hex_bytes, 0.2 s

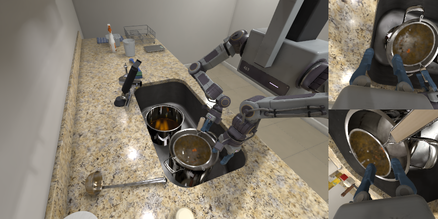R 236 639 571, -43 82 -36, 64 57 52, 33. L 232 544 346, -24 97 -8, -34 -1 94, 40. Base. Camera 901, 1 66 75, 100 -1 0

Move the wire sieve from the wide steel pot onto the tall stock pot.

9987A671E88C7F87FD78780080080080080080071C800800800
